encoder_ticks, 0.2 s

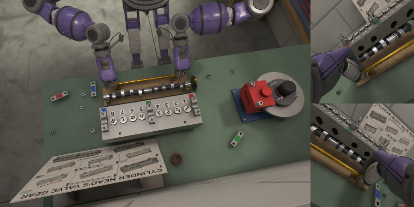R joints 29 62 -33 134 20 -70 58, 411 -229 53, 8 0 -100, 100 0 8, 0, tips 15 37 124, 16 59 125, 6 44 68, -10 40 59. L joints 90 36 -102 129 21 -89 99, 411 54 54, 8 1 -100, -100 0 -8, 0, tips 15 -37 124, 16 -59 125, 7 -44 67, -10 -41 59. Torso joints 472. Base. Camera 842 -148 868, -35 9 -93, 18 98 3
2383,2755,1675,3575,2279,1253,2712,0,15,37,124,16,59,125,6,44,68,-10,40,59,3075,2459,892,3521,2282,1030,3179,0,15,-37,124,16,-59,125,7,-44,67,-10,-41,59,472,0,0,2048

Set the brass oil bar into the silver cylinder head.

2404,2764,1688,3595,2312,1226,2708,0,17,53,118,18,43,119,6,44,65,-10,41,57,3092,2462,914,3541,2312,1012,3169,0,17,-53,118,18,-43,119,7,-44,65,-10,-41,58,472,0,0,2048
